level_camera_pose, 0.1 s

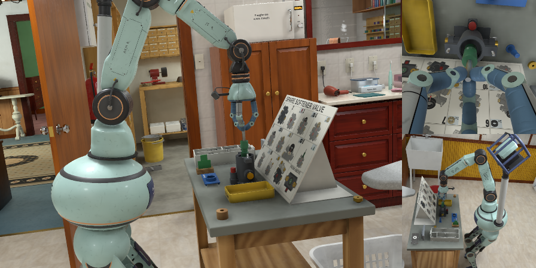R 120 258 1363, -1 100 -5, 34 5 94, 4, tips 0 -11 144, 8 5 143, -7 5 143. Base. Camera 449, -2 19 98, 100 9 0
R530564591499600495534505594004t500500500i500500500m500500500 B500500500

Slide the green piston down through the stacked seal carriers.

R530568591498600495533505594006t500517490i480488485m520488485
